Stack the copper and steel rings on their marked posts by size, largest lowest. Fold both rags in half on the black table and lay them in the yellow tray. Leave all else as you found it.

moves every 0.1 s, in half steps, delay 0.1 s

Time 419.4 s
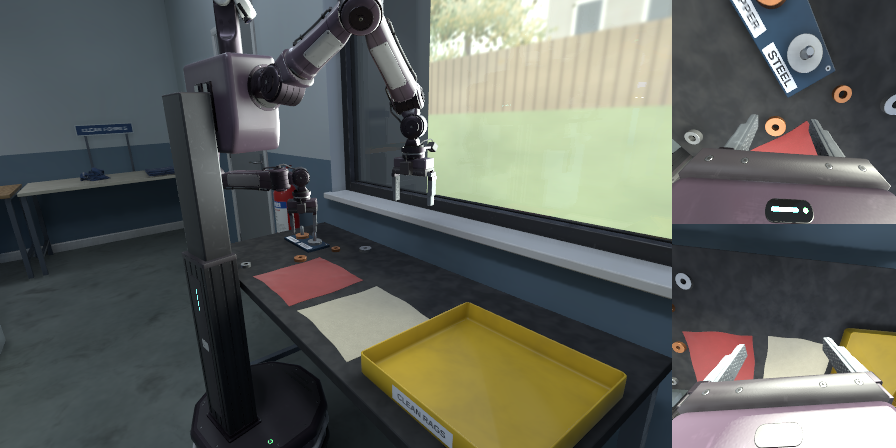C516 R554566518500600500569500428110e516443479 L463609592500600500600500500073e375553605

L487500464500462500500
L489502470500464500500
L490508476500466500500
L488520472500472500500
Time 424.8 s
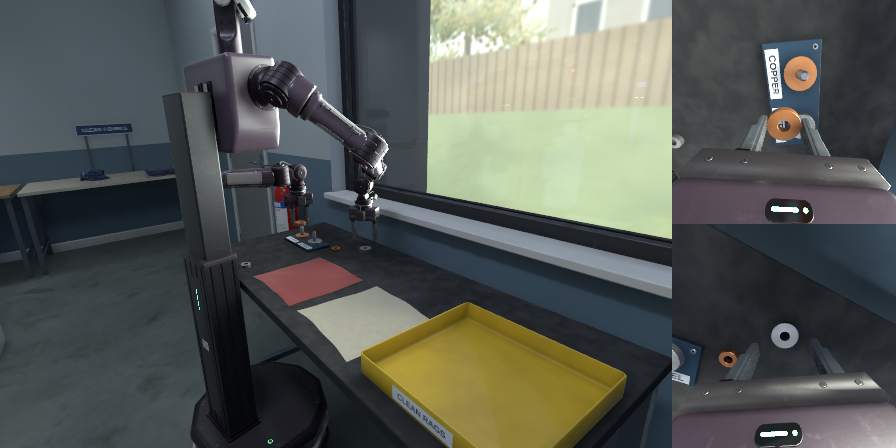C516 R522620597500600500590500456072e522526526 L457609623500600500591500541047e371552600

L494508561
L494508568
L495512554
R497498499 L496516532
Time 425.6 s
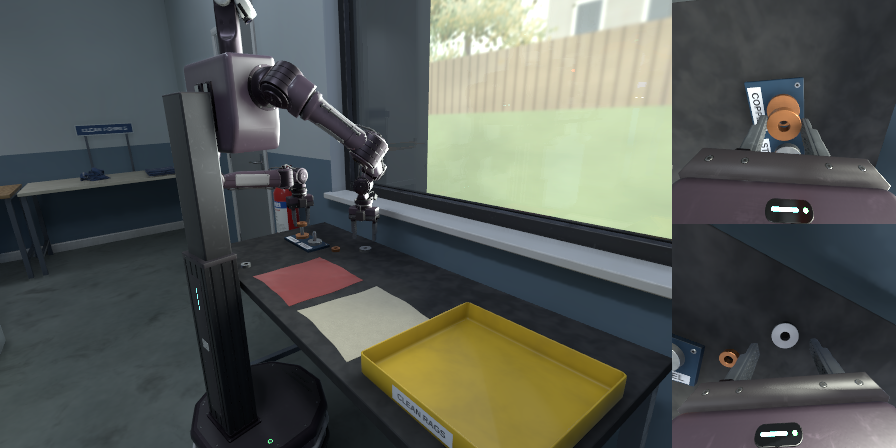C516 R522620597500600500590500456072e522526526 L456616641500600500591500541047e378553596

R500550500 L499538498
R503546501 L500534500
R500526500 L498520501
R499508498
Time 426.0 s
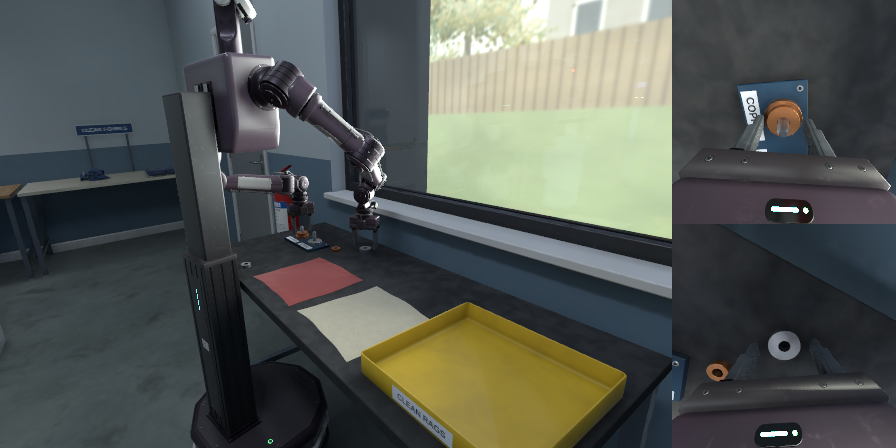C516 R523631597500600500590500456063e519529529 L456625641500600500591500541064e381553594

L497500497
hold
hold
hold
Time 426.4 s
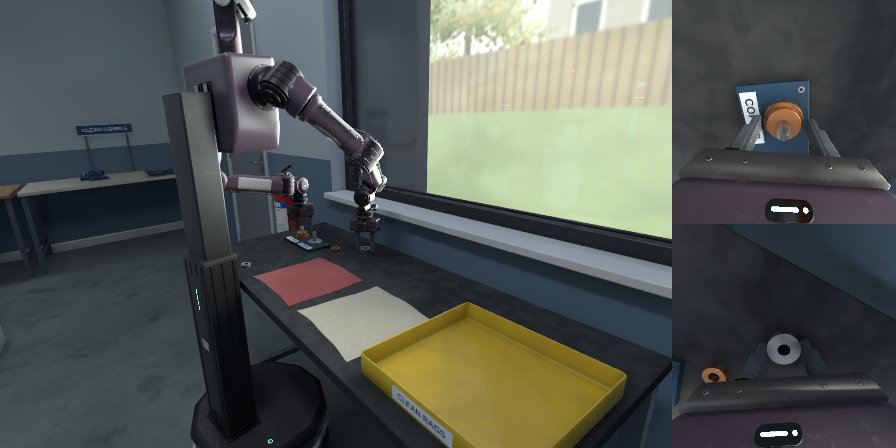C516 R523631597500600500590500456047e519529529 L456625640500600500591500541064e381553594

hold
R497476499 L498476501
R497448499 L496452502
R496422502 L492432506
R490410502 L480424515
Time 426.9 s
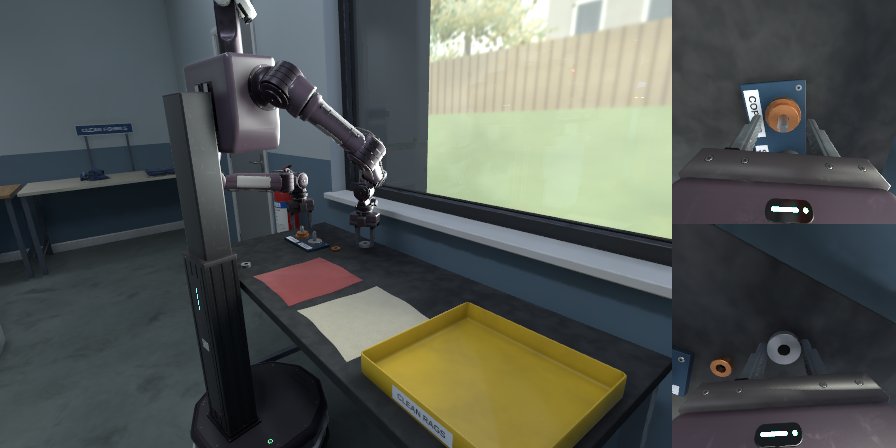C516 R523624597500600500590500456047e520528527 L456618641500600500591500541064e380553595

R466420512e516480511 L459446537
R439440526e513478536 L440476558
R419468535e509478555 L432494569
R408488540e501478567 L432500569
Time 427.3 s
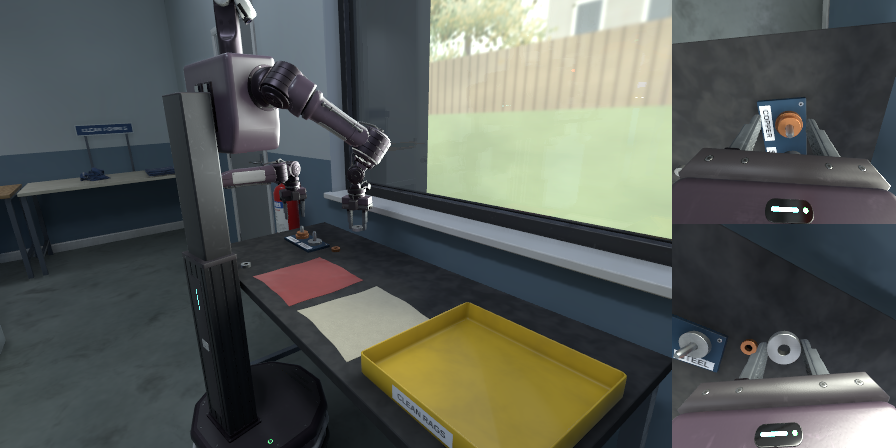C516 R514609600500600501590500456047e524523528 L446608651500600500591500541064e375553596

R406498540e493478575 L431502567
R406498539e486480578 L436502563
R409498537e474494572 L450500550
R413498535e468500566 L464498533
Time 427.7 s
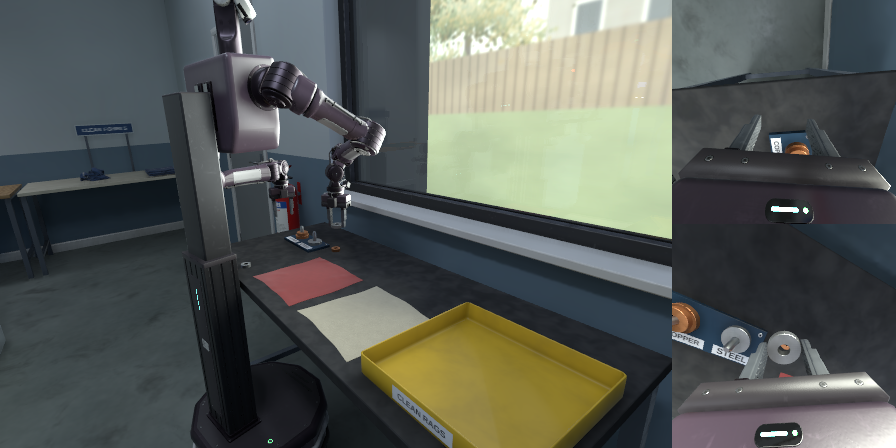C516 R493609610500600500590500456047e523518543 L432609665500600500591500541064e378553593

R429498528e471494558 L481498517
R451498519e476496541
R475498507e486500519
hold
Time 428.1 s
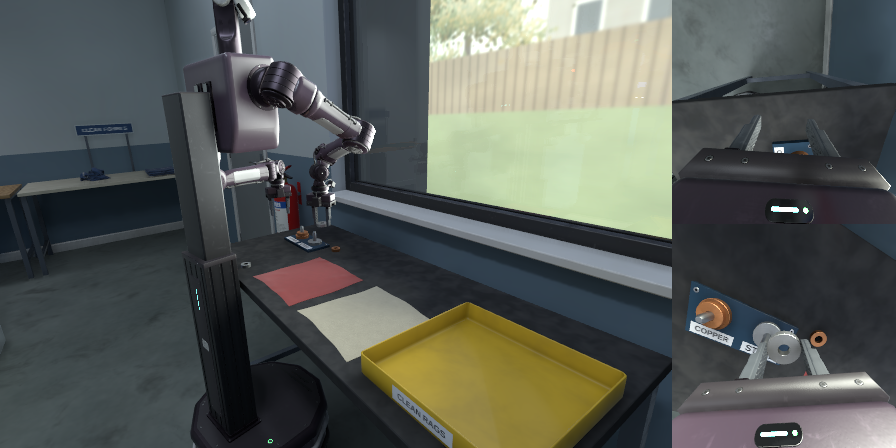C516 R480609616500600500590500456047e517518555 L429609669500600500591500541064e379553594

hold
R501498497
hold
hold
R498498496
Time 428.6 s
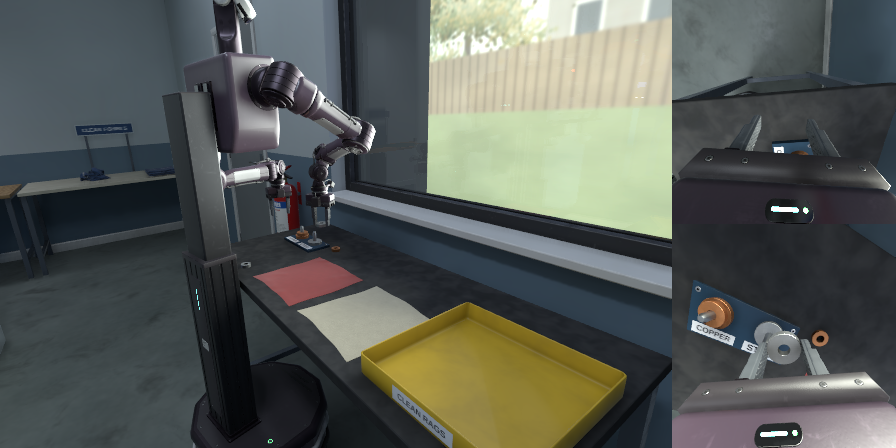C516 R479609616500600500590500456047e517518556 L429609669500600500591500541064e379553594

hold
L500498496
hold
hold
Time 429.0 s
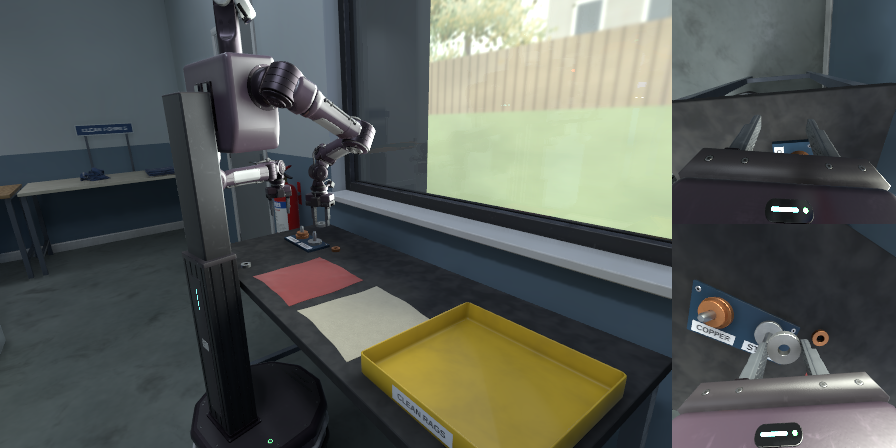C516 R479609616500600500590500456047e517518556 L429609669500600500591500541064e379553594

hold
R477504501
R455512506
R457518506
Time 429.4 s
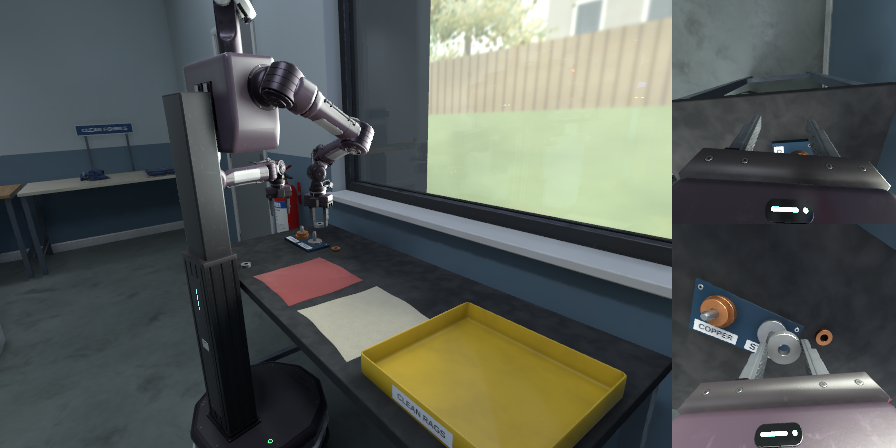C516 R476610616500600500590500456047e516519556 L429609669500600500591500541064e379553594

R473520503
R487522501
R497526497
R500530496
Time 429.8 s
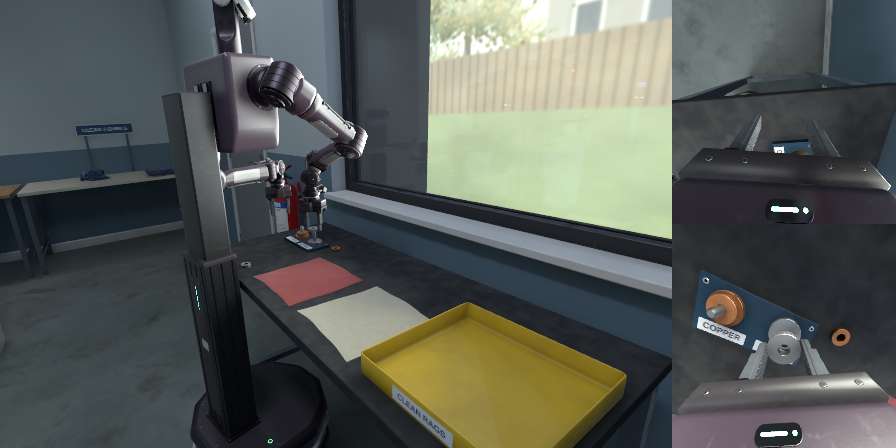C516 R471616617500600500590500456047e510522559 L429609669500600500591500541064e379553594

R501536497500498500517
R499538498
R499534498
R499518498
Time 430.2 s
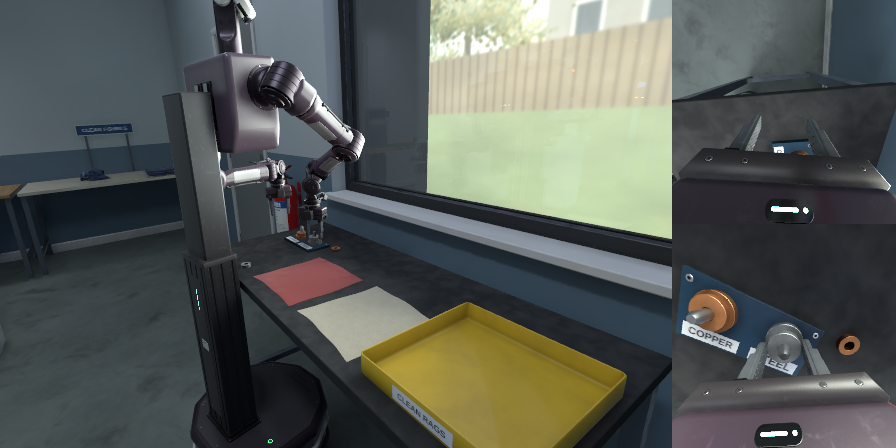C516 R471624618500600500590500457063e507525560 L429609669500600500591500541064e379553594

hold
hold
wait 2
R499482498
R499462498
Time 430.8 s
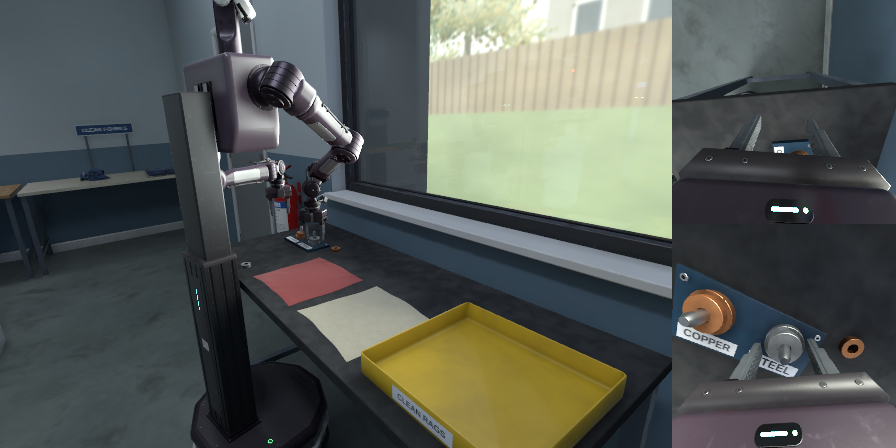C516 R471625617500600500590500457064e508525559 L429609669500600500591500541064e379553594

R498442496e519478505
R500434496
R501444497
R499460498
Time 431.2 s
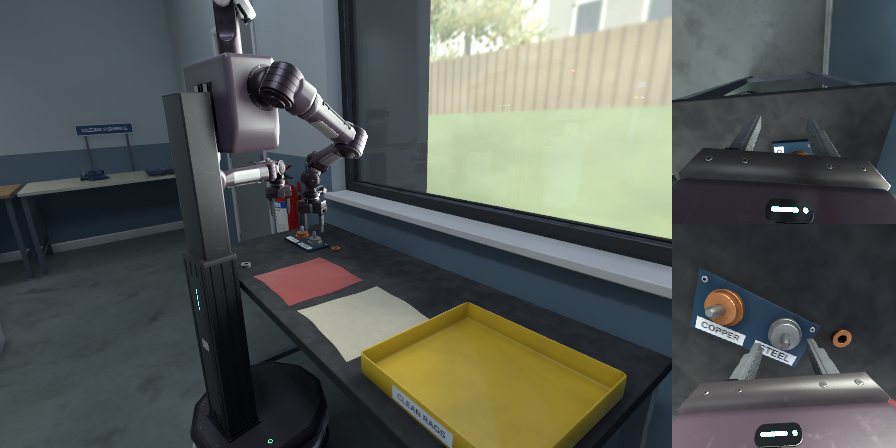C516 R471614617500600500590500456064e511521559 L429609669500600500591500541064e379553594

R499478498
R501492497
hold
hold
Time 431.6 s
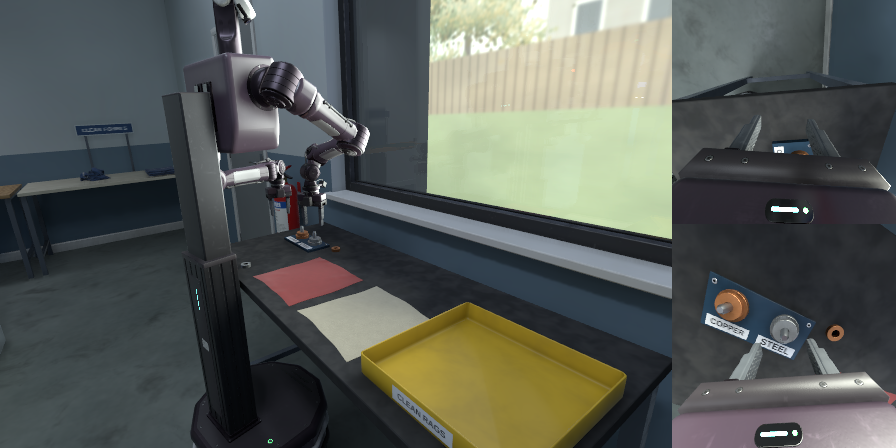C516 R471608617500600500590500456064e512520560 L429609669500600500591500541064e379553594

B499500501
B491503504
B478508510
B470512514
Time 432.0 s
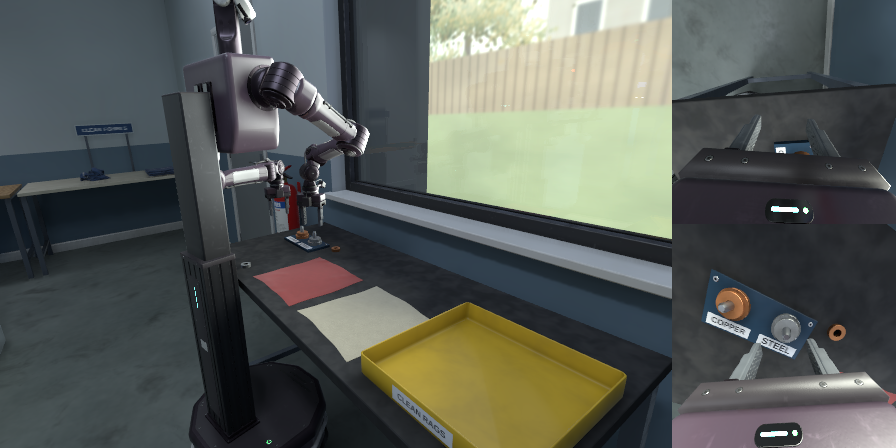C516 R469609617499600500590500457064e511520559 L426609668499600500591501542064e377553593

B472511513
B483507507
B491506505
B489513509
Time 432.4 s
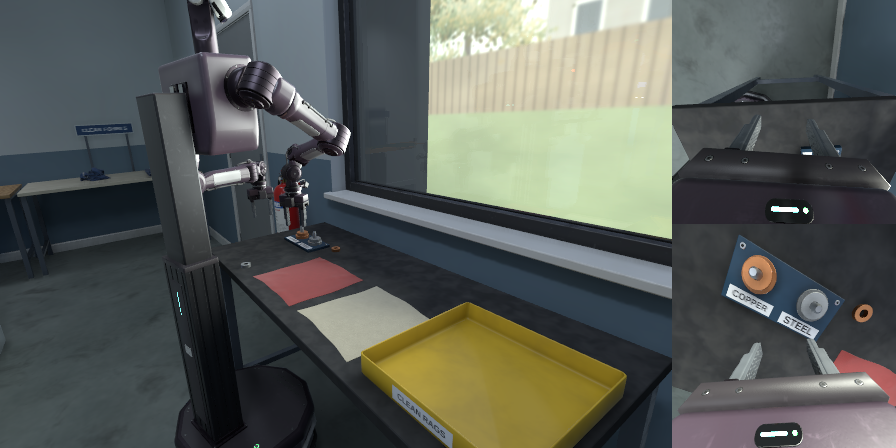C516 R453608613501600500592499460064e500520558 L409608663501600500590499545064e364553587

L511502504 B481523515
B471533521
B464539526
B462540527
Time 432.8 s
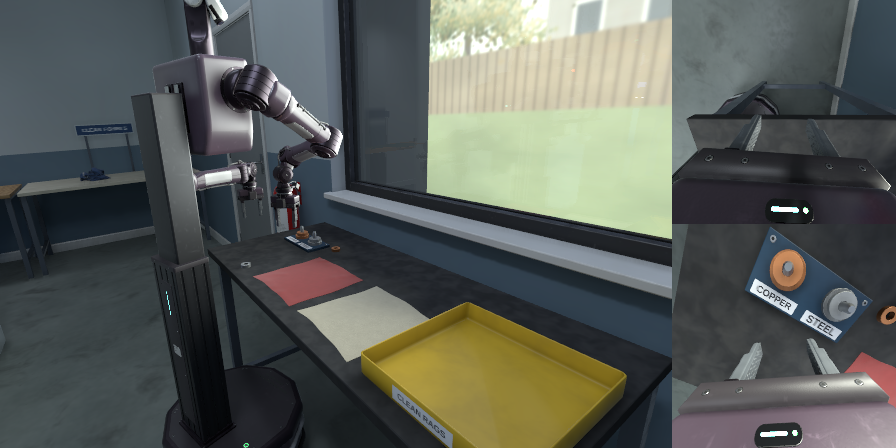C516 R433608618499600500594501466064e480520565 L386609665499600500587500550064e343553584

B466537525
B473530520
B482519513
B493507506
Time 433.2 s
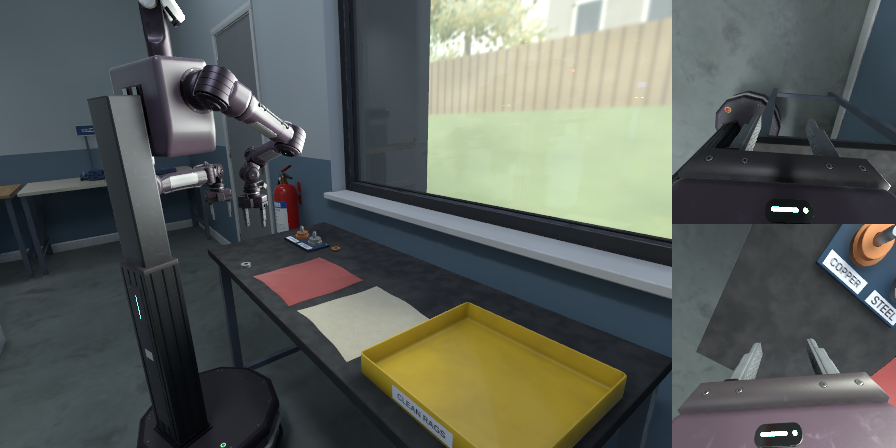C516 R409608620501600500596499472064e462520570 L359609664501600500583499555064e325553582

hold
hold
hold
hold
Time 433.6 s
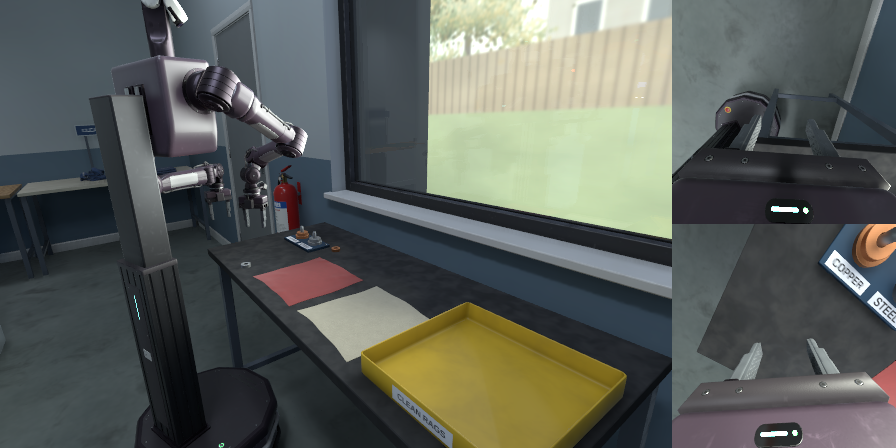C516 R410609620500600500596500472064e460520570 L360609664500600500583500555064e322553582

hold
hold
hold
hold
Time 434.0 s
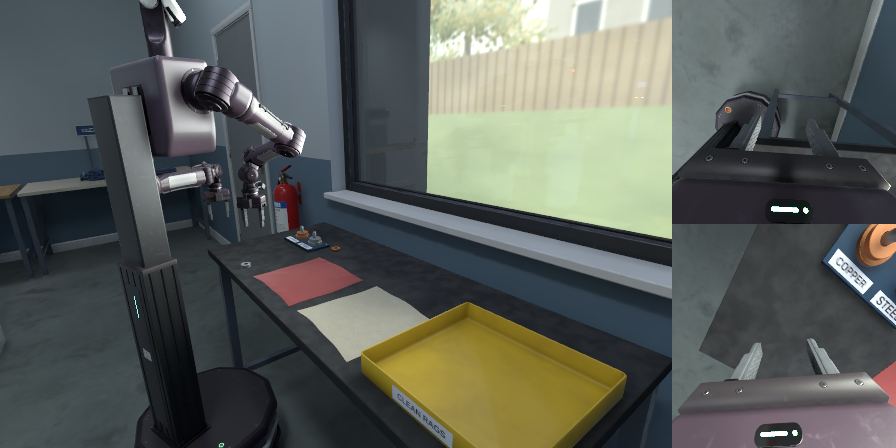C516 R409608620500600500596500472064e460520570 L358609664500600500583500556064e322553581

hold
R499498472e514488498
R500498444500498500497e529486485
R502500419500496500500e537498464
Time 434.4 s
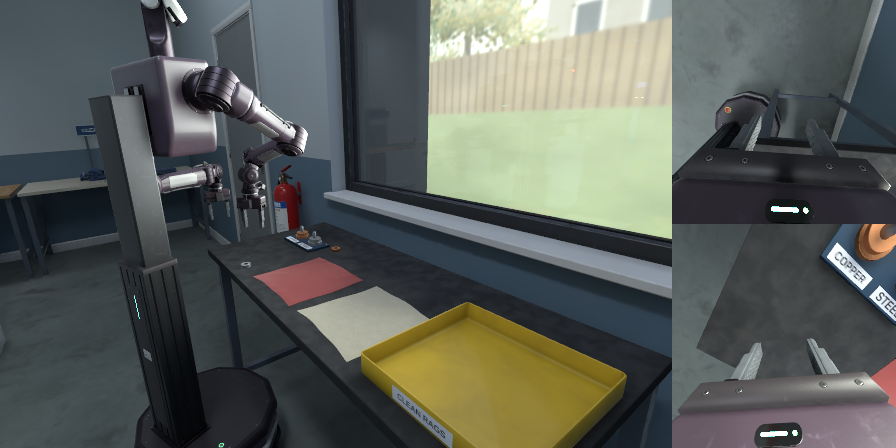C516 R409608615500600500596500473064e463518569 L359609664500600500583500556064e322553581

R503500401500494500500e540506452
R502500393500494500500
R502502393500496500500
R502502394500496500500
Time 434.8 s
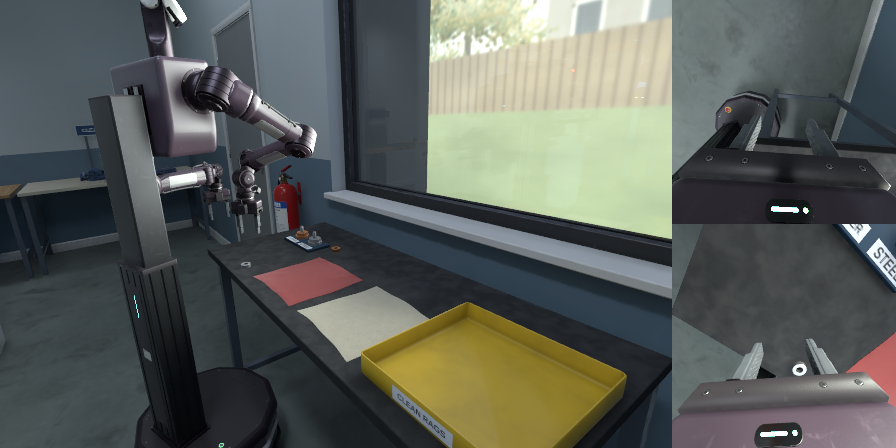C516 R409608595500600500597500477061e469519560 L359609664500600500583500556064e322553581

R501504395500494500500
R500522404500494500500
R501540417498496501500e514508452
R502548449e505506472
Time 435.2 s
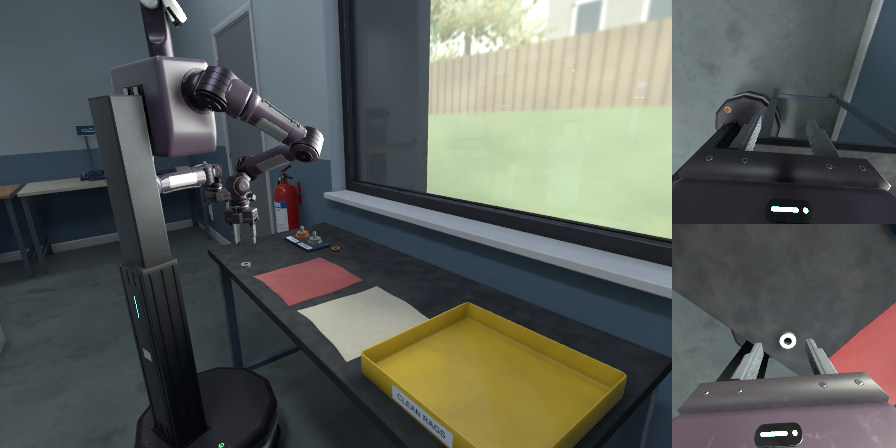C516 R409612573500600500598500480061e475521547 L359609664500600500583500556064e322553582

R500546480
R500528496
R499508498
hold
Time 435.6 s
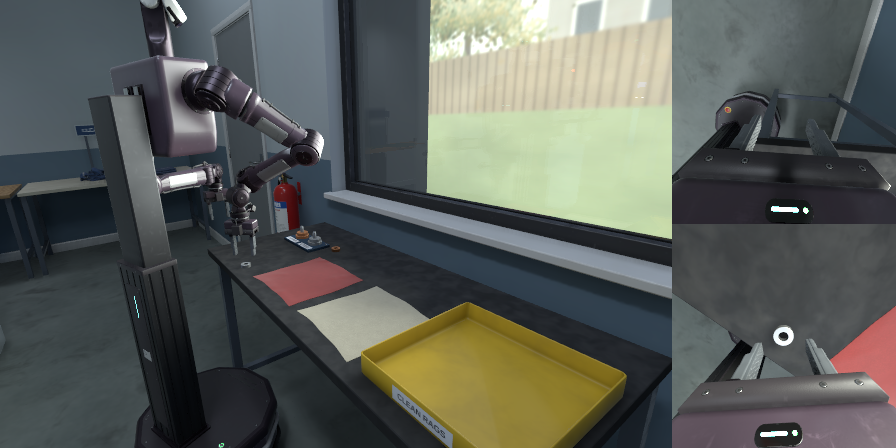C516 R409620569500600500598500481061e476523542 L359609664500600500583500556064e322553582

hold
R499522498
R498544501502500499461
R498550501
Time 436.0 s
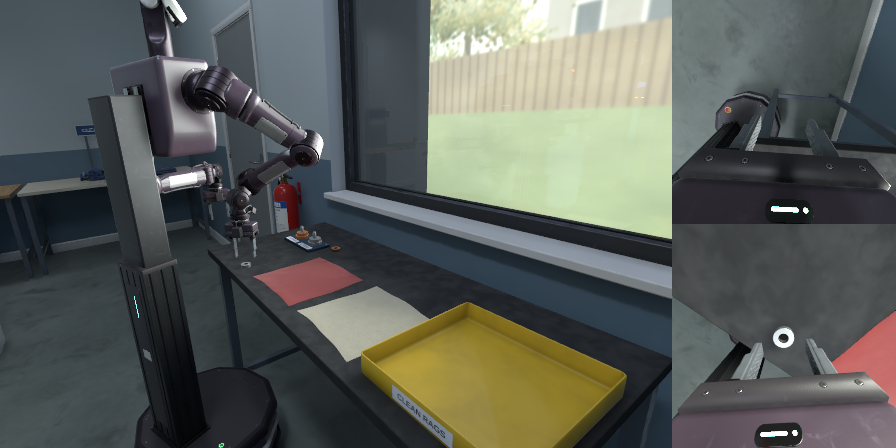C516 R409624569500600500598500481061e475524542 L359609664500600500583500556064e322553582

R498544501500500500500
R498526501
hold
hold
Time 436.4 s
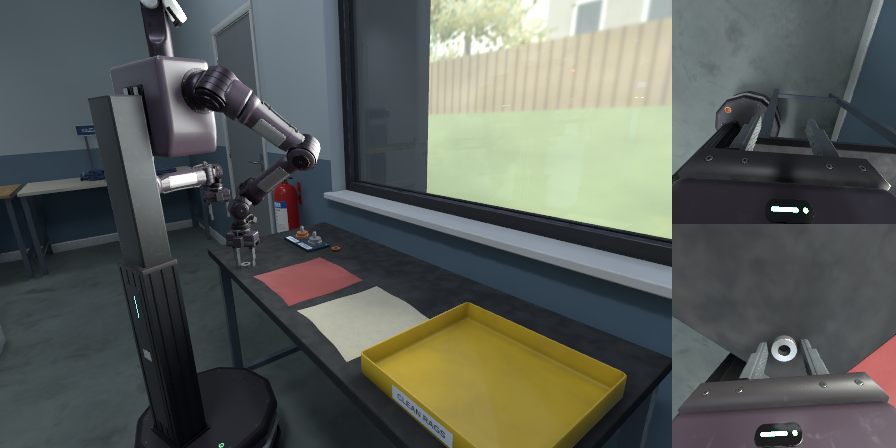C516 R409631569500600500598500481035e473527542 L359609664500600500583500556064e322553582

R499498498
hold
hold
R499472498e509488505
R499442498e515480504
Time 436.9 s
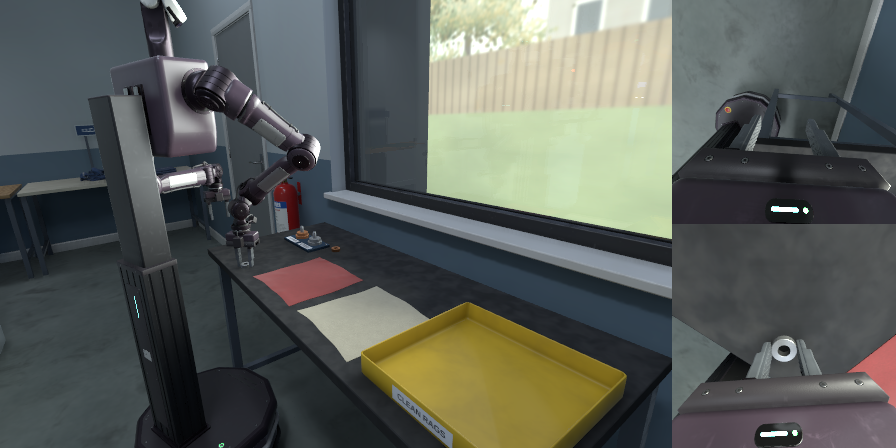C516 R409631569500600500598500481035e474526542 L359609664500600500583500556064e322553582

R503418501e518476501
R511406504e521472504
R540424522
R569454540
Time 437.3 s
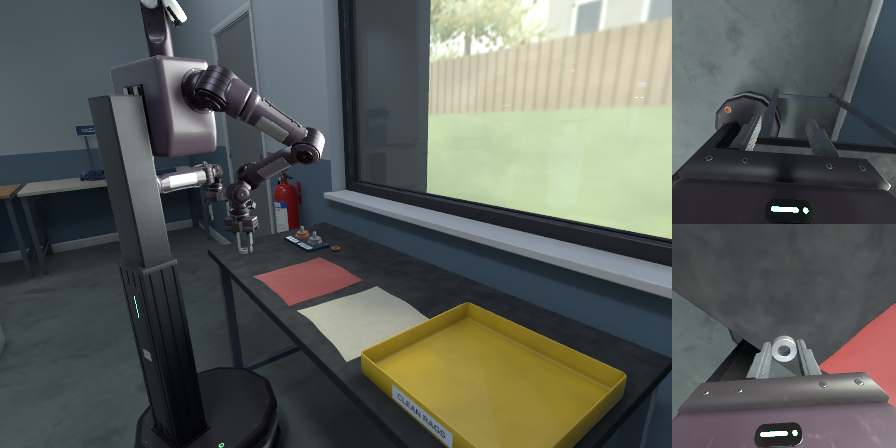C516 R410614570499600501598501481035e477521542 L359609664500600500583500556064e322553582

R586480552
R590494557
R592500556e519464489
R591500554e515466495
